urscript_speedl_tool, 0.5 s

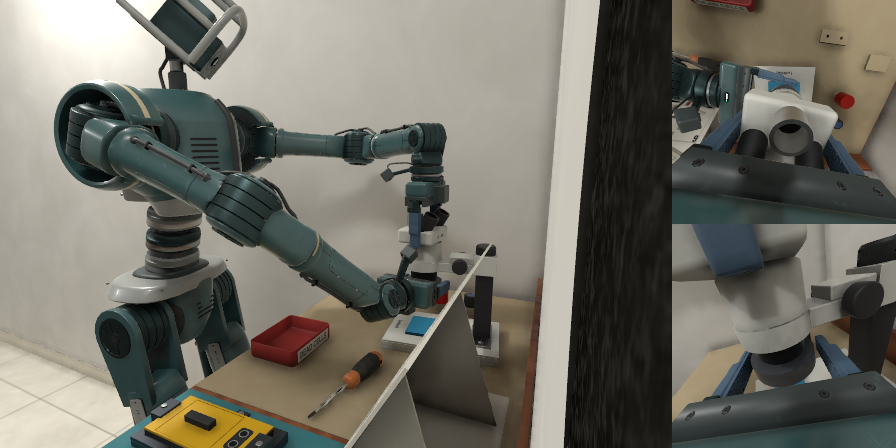R 190 291 847, 57 10 81, 82 0 -57, 84. L 188 190 846, 0 100 0, 56 0 83, 96. Base. Camera 418, 0 18 98, 100 2 0

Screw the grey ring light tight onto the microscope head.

speedl(in_tool([0.000, 0.001, 0.000, -0.26, 0.00, 0.03]), a=5) # right
rq_move(60) # right
speedl(in_tool([0.000, 0.001, 0.000, 0.00, 0.00, -2.04]), a=5) # left
rq_move(56) # left
set_base([0.000, 0.000, 0.000])
